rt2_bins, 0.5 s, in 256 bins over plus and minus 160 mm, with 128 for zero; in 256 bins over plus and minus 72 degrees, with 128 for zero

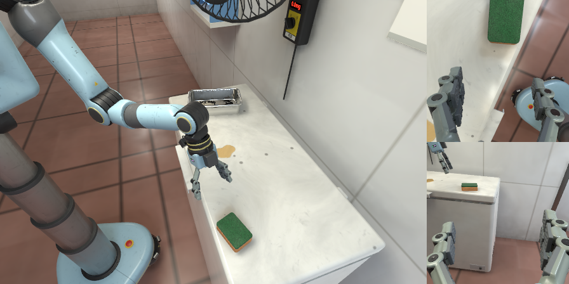R 437 -335 990, 64 76 -7, 76 -64 11, 104. L 553 234 957, 29 -11 -95, -41 -91 -2, 87. Camera 743 -111 1514, -34 64 -69, 89 46 -2

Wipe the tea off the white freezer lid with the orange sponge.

0 128 128 128 128 128 128 0 149 107 122 128 124 124 41
